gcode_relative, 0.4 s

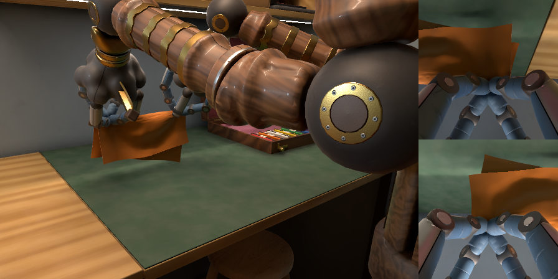R 560 139 158, 64 8 -76, 42 80 44, 6, tips 0 -14 175, 11 -1 174, 0 11 175, -12 0 174. L 528 323 157, 66 -6 -75, -57 61 -55, 8, tips 0 14 176, 11 1 175, -1 -13 175, -11 -1 175. Base. Camera -223 471 324, 85 -46 -28, -47 -88 3

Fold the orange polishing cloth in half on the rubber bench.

T1 G91 G1 X-20.6 Y-38.3 Z8.9 A-0.1 B1.8 C0.1 S0.0
T2 G91 G1 X-20.7 Y-38.5 Z8.4 A-0.5 B1.8 C0.1 S0.0
